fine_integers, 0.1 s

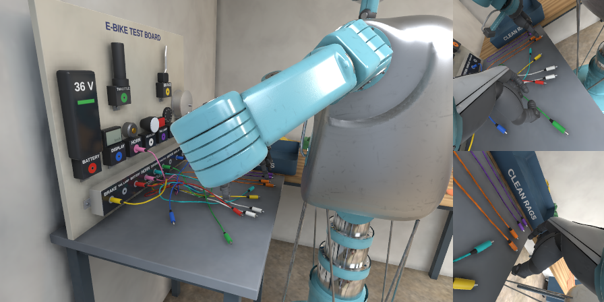R 297 -99 72, -33 -8 -94, 23 -97 0, 49, tips 15 3 124, 15 91 125, 6 43 74. L 312 191 88, -20 10 -98, -44 88 18, 11, tips 18 -28 107, 17 -66 108, 6 -43 74. Base. Camera 15 765 429, 45 -84 -30, -88 -48 4
29731,-9927,7242,30338,3567,-5309,4884,1508,322,12449,1545,9064,12516,627,4349,7404,31152,19127,8814,6901,-28796,-2100,1142,1762,-2818,10668,1737,-6589,10770,606,-4332,7410,0,0,0

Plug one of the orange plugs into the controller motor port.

29883,-9893,7172,30332,3569,-5333,4855,1512,310,12447,1539,9086,12513,600,4359,7467,31309,19159,8735,6898,-28780,-2096,1178,1760,-2827,10667,1767,-6636,10695,572,-4332,7336,-2184,-444,-31
